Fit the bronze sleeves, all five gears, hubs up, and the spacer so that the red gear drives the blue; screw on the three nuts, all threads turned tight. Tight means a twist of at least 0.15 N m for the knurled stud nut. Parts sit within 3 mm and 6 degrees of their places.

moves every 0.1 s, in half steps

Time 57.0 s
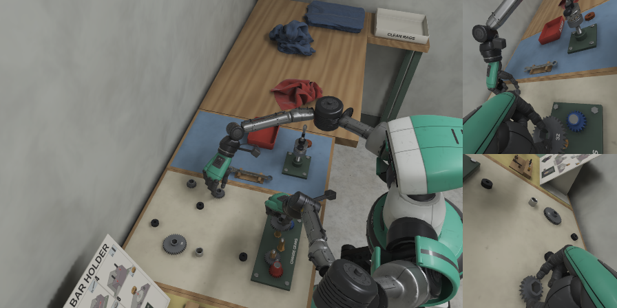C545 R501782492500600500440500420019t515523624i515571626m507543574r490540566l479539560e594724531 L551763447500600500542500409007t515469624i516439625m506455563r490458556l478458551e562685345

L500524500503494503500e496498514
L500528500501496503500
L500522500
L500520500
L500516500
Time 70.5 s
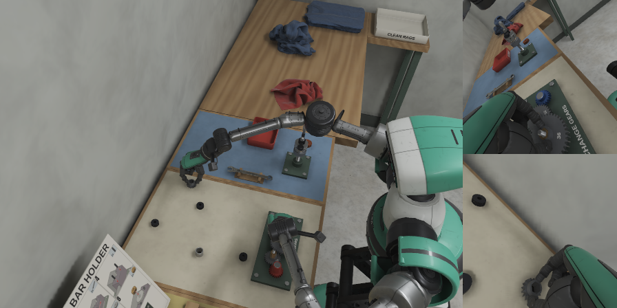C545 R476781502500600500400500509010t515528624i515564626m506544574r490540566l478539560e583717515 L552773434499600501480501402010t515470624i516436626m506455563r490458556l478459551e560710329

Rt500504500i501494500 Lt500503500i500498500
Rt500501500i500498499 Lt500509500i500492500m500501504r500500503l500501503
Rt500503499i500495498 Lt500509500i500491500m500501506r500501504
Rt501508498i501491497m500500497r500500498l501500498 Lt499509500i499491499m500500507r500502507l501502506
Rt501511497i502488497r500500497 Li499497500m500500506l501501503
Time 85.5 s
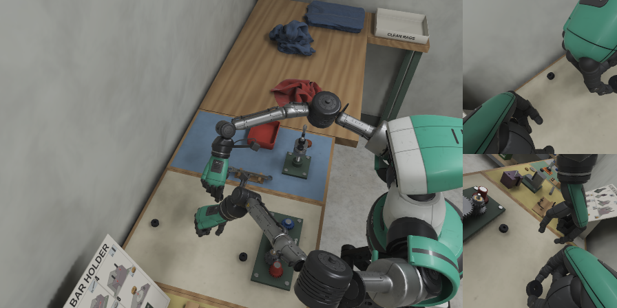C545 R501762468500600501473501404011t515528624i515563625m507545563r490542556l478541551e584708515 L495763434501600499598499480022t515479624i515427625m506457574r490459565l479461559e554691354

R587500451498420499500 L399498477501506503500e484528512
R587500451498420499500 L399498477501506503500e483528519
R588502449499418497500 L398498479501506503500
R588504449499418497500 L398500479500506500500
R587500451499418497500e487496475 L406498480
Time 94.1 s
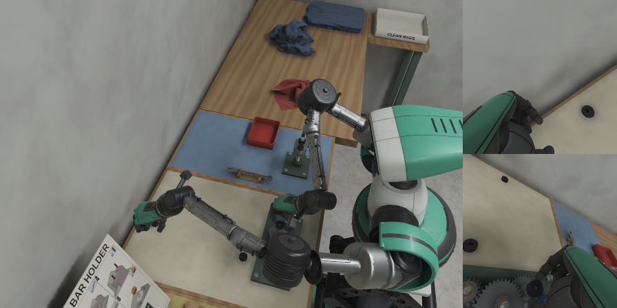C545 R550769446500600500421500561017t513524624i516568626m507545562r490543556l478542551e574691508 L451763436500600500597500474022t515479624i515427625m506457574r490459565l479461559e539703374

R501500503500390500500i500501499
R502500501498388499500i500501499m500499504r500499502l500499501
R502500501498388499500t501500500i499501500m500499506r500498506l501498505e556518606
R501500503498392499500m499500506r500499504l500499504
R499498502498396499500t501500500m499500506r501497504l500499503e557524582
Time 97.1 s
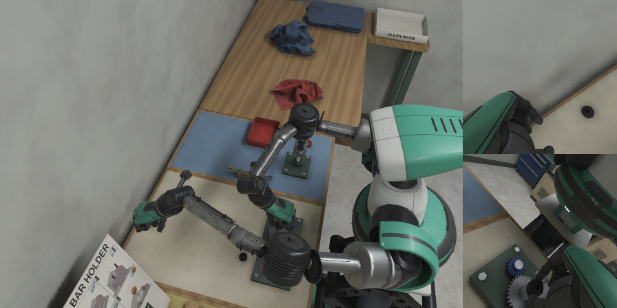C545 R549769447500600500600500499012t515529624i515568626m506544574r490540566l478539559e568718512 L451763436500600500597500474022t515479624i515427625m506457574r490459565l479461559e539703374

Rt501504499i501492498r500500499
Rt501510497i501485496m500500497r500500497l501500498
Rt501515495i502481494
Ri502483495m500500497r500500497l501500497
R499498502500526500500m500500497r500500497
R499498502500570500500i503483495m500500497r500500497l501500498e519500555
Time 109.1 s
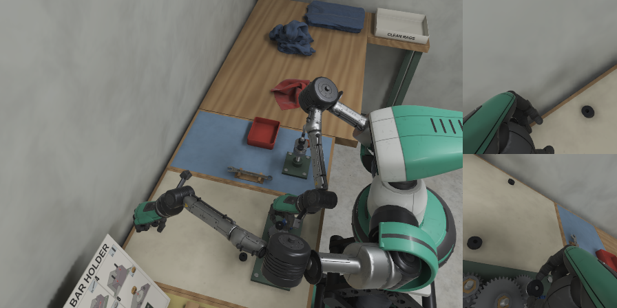C545 R550769446500600500417500556016t515526625i515568626m507545563r490543556l478542551e575690508 L451762436500600500597500474022t515479624i515427625m506457574r490459565l479461559e539703374

R501498503500390500500i500502500m500499502r500499501l500499501
R501498503498390499500t500499500m500499506r500500503l500500503
R502500501498390499500r500498506l500499504e556520606
R501500503498392499500m499500506r500499503l501498506
R499498502498398499500m499500506r500497504l501498503e553524574
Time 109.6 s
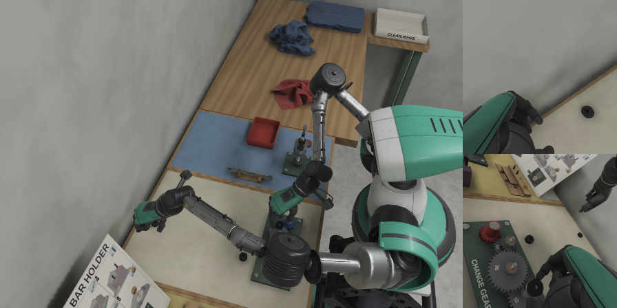C545 R550769447500600501409500459018t515524625i515570626m506544570r490541561l478540557e587694535 L451763436500600500597500474022t515479624i515427625m506457574r490459565l479461559e539703374

R499500502499408497500r500499505l500500502
R497500501498418499500m500500503l500500502
R497500501498424499500r500500502
R497500501498426499500m500500501r500500501l501499502e500528511
R497500501498426499500
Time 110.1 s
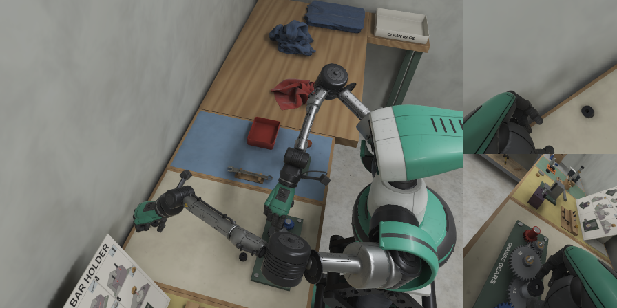C545 R550769447500600501455501411018t515524625i516570626m506544574r490540566l478539559e593699543 L451763436500600500597500474022t515479624i515427625m506457574r490459565l479461559e539703374

R498498499498424499500
R498498499499414497500e464558486
R498500499498402499500
R498500499498392499500e442546448
R500500500500388500500
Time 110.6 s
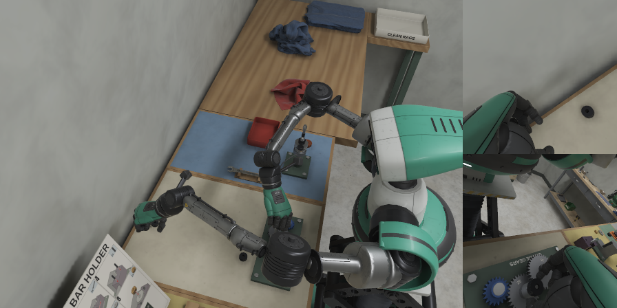C545 R549769447500600500546500411018t515524625i516570626m506544574r490540566l479539560e583714538 L451763436500600500597500474022t515479624i515427625m506457574r490459565l479461559e539703374

R499498497500388500500e438520418
R499500497500388500500
R499500497500388500500e450502406
R500500500502388501500
R500498500502420501500
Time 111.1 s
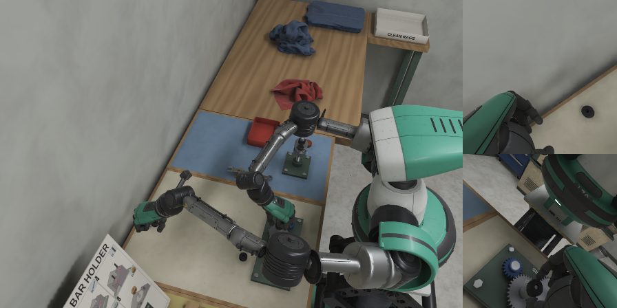C545 R549769446501600499600499492018t515524625i516570626m506544574r490540566l479539560e569718515 L451763436500600500597500474022t515479624i515427625m506457574r490459565l479461559e539703374

R500500500502466501500
hold
hold
hold
hold
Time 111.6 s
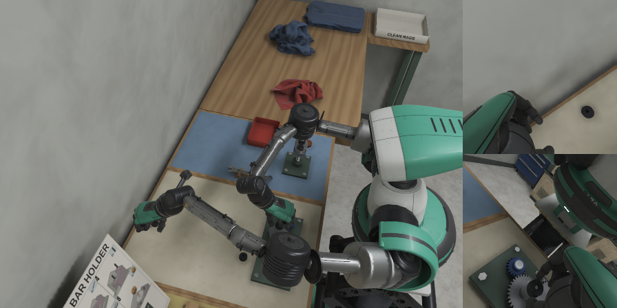C545 R549769447501600499600499499018t515524625i516570626m506544574r490540566l479539560e568718512 L451763436500600500597500474022t515479624i515427625m506457574r490459565l479461559e539703374

Rt500505500i500494500
Rt500506500i500493500
Rt500506499i500492499
Rt500505500i500498499
Rt500502499i500493498
Rt501508498i502487497m500500498r500500498l500500498
Rt501514495i503480494m500500497r500500497
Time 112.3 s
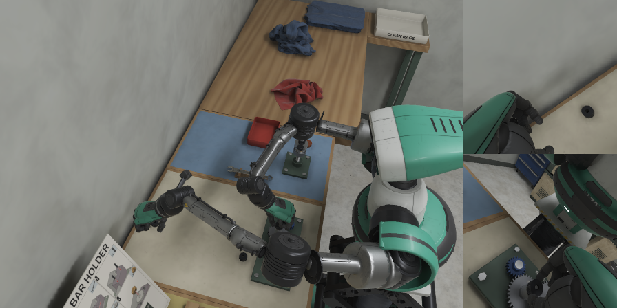C545 R549769447501600500600499499010t515530624i515566626m506544574r490540566l479539559e568718512 L451763436500600500597500474022t515479624i515427625m506457574r490459565l479461559e539703374

Rt501517495i503478493m500500497r500500497l501500497
R498500499500514500500i503479493m500500497r500500497
R497500501501554503500m500500497r500500497l501501497e515494540
R499500502501592503500m500500497r500500497
R499500502500610500500m500500497r500500497l500500498e541494586
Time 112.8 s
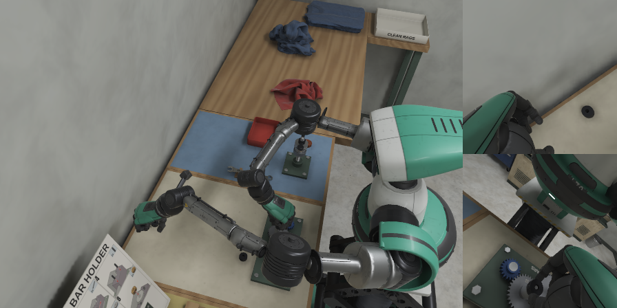C545 R549769447499600500596501473009t515531624i515565626m506544569r490540561l479540555e571717520 L451762436500600500597500474022t515479624i515427625m506457574r490459565l479461559e539703374

R499500502498614499500t502516495m500500497r500500497l500500498
R499500502500614500500e559484588
R499500502499614502500m500500497r500501498l500501498
R501500503499612502500e565458566
R501500503499606502500
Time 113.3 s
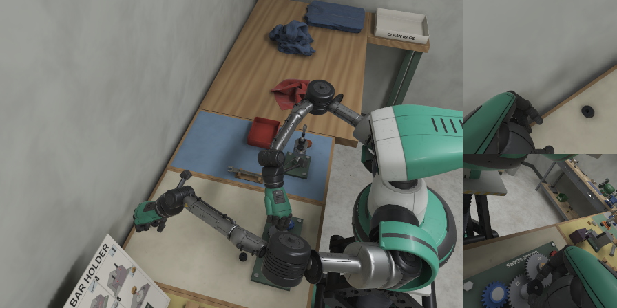C545 R549769447500600501525501403009t515530624i515565626m506544565r490540558l479540552e586711541 L451762436500600500597500474022t515479624i515427625m506457574r490459565l479461559e539703374

R500500500500590500500m500501498r499501499l500501499e542436523
R500500500500576500500e532420501
R501500503499570502500
R501502503499568502500r500502499
R502502501502568501500e502470486
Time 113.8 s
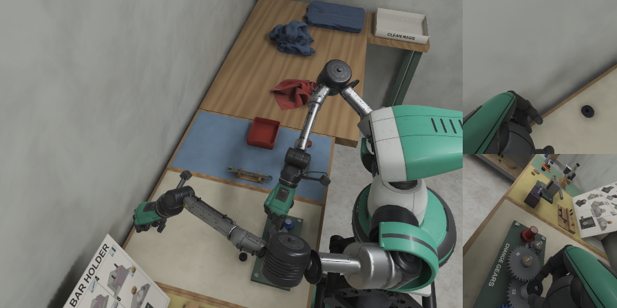C545 R550769447500600500446500416010t515530624i516564626m506545562r490542557l478542551e594692541 L451763436500600500597500474022t515479624i515427625m506457574r490459565l479461559e539703374

R502502501503568499500e485516495
R502502501500580500500e469544497
R502500501500596500500
R500500500502608501500
R501500498502614501500
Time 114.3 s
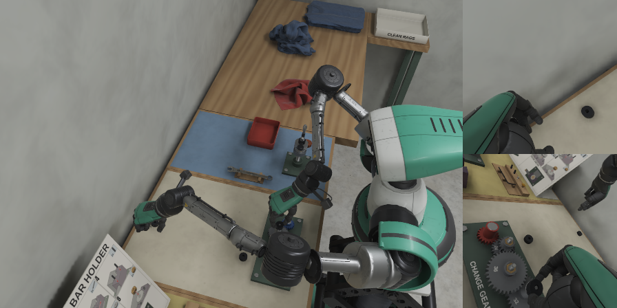C545 R550769447501600500405501470010t515530624i515564626m506545562r490543556l478542551e585696533 L451763436500600500597500474022t515479624i515427625m506457574r490459565l479461559e539703374

R501500498501614503500
R501500498502612501500e447492393
R501500498503612499500t503517495i502482494e460486393
R501500498503614499500
R501500498502614501500
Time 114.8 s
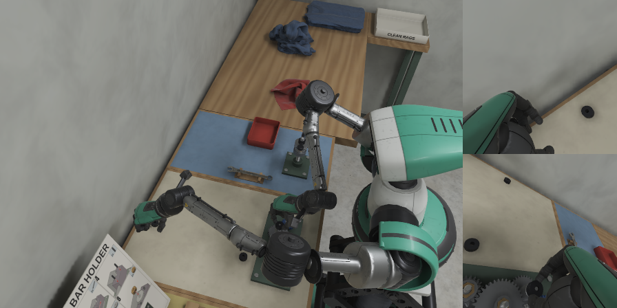C545 R550769446500600500426500567010t514529624i515564626m506545562r490543556l478542551e572694507 L451762436500600500597500474022t515479624i515427625m506457574r490459565l479461559e539703374

R501500498500612500500
R501500498501586498500t504518494i503482494
R501498498501544498500
hold
hold
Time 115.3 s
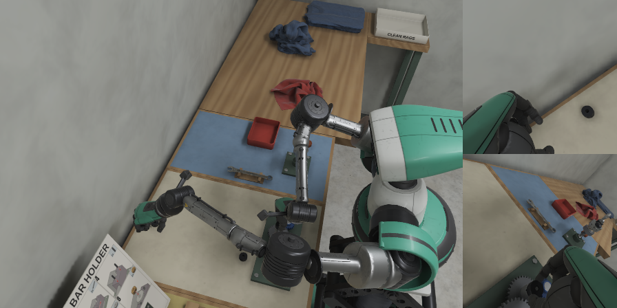C545 R549769446499600501489499599010t514529624i515564626m506545562r490543556l478542551e569700499 L451763436500600500597500474022t515479624i515427625m506457574r490459565l479461559e539703374

R501500498
R501500498498498499500t502509498i502491498
R501500498498494499500t499500500i500499500
R501500498498470499500t500499500i500501500e513464499
R500500500500434500500t500498500e527434508
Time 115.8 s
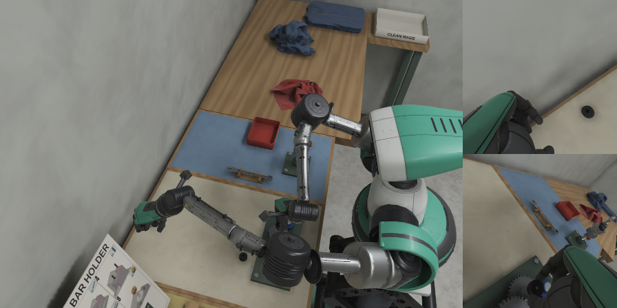C545 R550770446500600500484500599012t514529624i515566626m506545562r490543556l478542551e570697499 L451763436500600500597500474022t515479624i515427625m506457574r490459565l479461559e539703374

R501500503501406498500t500497500i500501499
R504498502501394498500t500497500i500502500
R503500503498390499500t499496500i500503500
R501500503498388499500t500498500i500503500m500500501
R501500503500388500500m500499504r500498503l500499501
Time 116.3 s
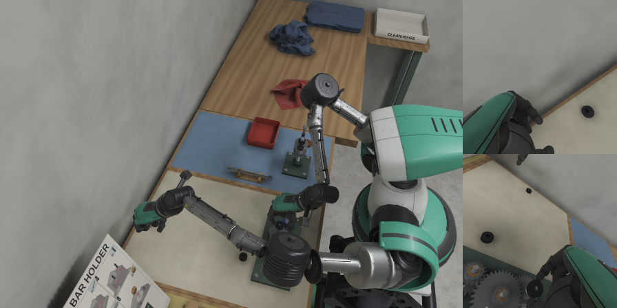C545 R550770446500600500407500538018t514524624i515569626m506545563r490543556l478542551e578690516 L451763436500600500597500474022t515479624i515427625m506457574r490459565l479461559e539703374

R502498501500390500500m500498507r500497504l501498505e552514604
R502500501498392499500i500499500m500498508r500498506l500499504e559518599
R499500502498394499500m500500503l500499503
R499500502499402497500m500500502r500500502l500500502
R499500502499416497500m500500502r500500502e532516541
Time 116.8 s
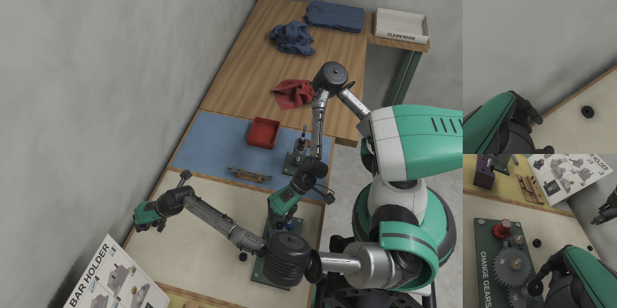C545 R550770447500600501418501443017t515524624i515570626m506543570r490540562l478540556e591695539 L451762436500600500597500474022t515479624i515427625m506457574r490459565l479461559e539703374

R497500501498424499500m500500502r500500502l501500502
R496498500498428499500m500500502r500500502
R497498501496428498500m500500502r500500502l500500502e495538511
R497498501496426498500r500500502
R497500501498420499500m500501502e474560499
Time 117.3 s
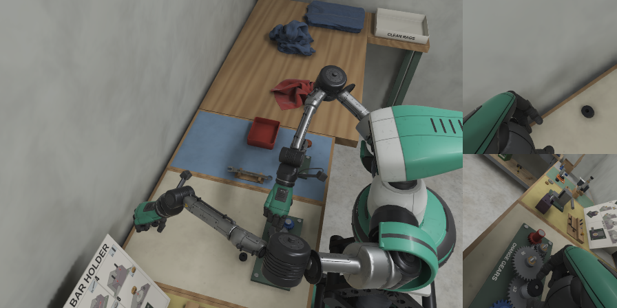C545 R550769447500600500472500404017t515524624i515569626m507543573r490540565l478540559e592703544 L451763436500600500597500474022t515479624i515427625m506457574r490459565l479461559e539703374

R498500499500408500500
R501500498500396500500l501499501e447556461
R501500498500390500500
R498498499500388500500e438526427
R498500499500388500500
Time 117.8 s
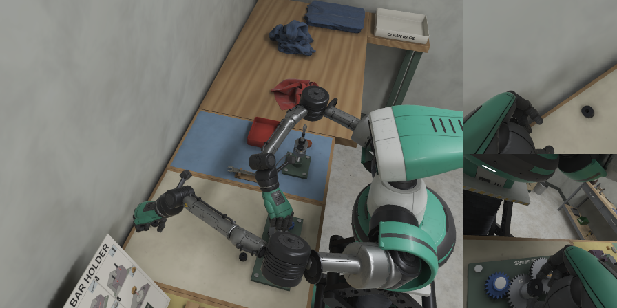C545 R549769447500600500562500421018t515524624i515569626m507543574r490540566l479539560e578716532 L451763436500600500597500474022t515479624i515427625m506457574r490459565l479461559e539703374

R499500497500388500500e448506411
R501500498500388500500
R500500500502398501500e465498417
R498500499504438502500
R500500500504478502500
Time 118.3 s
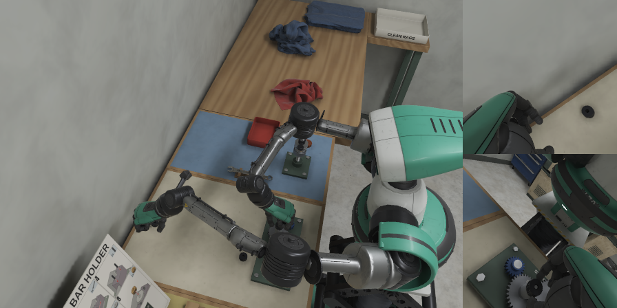C545 R549769446501600499600499498018t515524624i515569626m507543574r490540566l479539560e568717512 L451763436500600500597500474022t515479624i515427625m506457574r490459565l479461559e539703374

hold
hold
hold
Ri500498500
Rt500505500i500493500
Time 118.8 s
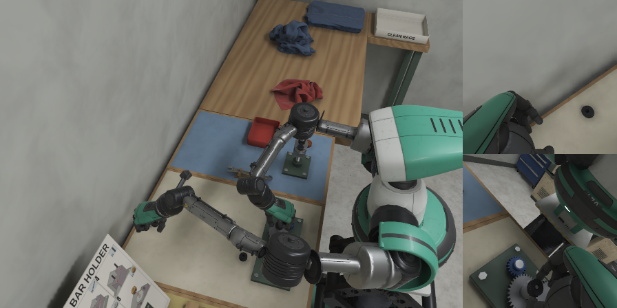C545 R549770447500600500600500499017t515524624i515569626m507543574r490540566l479539560e568717512 L451763436500600500597500474022t515479624i515427625m506457574r490459565l479461559e539703374

hold
Rt500505500i500498499
Rt500504500
Rt501500500i501495499
Rt501505499i502488498m500500499r500500499l500501499
Rt501511496i502481495m500500497r500500497l500500497
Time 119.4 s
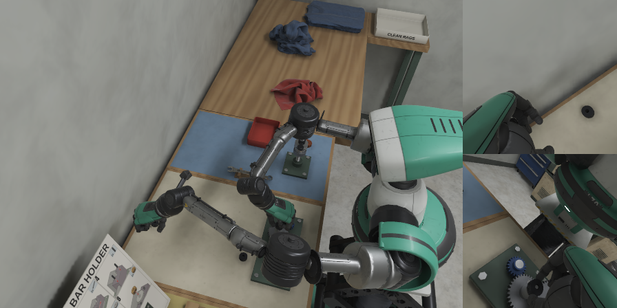C545 R549770447500600500600500499011t515529624i515566626m507544574r490540566l479539560e568717512 L451763436500600500597500474022t515479624i515427625m506457574r490459565l479461559e539703374

Rt502516495i503479494l501500497
R497500501500530500500m500500497r500500497l501500497
R497500501500574500500m500500497r500500497l501501497e521498555
R497500501499604502500m500500497r500500497
R498498504499612502500m500500497r500500497l500500498e544492588
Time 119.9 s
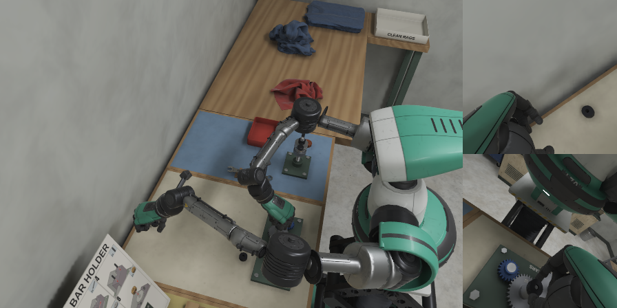C545 R549770447500600500590500456009t515530624i516565626m507544569r490540561l479540555e572717522 L451762436500600500597500474022t515479624i515427625m506457574r490459565l479461559e539703374

R499500502500614500500m500500497r500500497l500500498
R499500502500614500500e561478584
R499500502499612502500m500500497r500501498l500501498
R501500503499610502500e561454555
R501500503499600502500m500500497r500501498
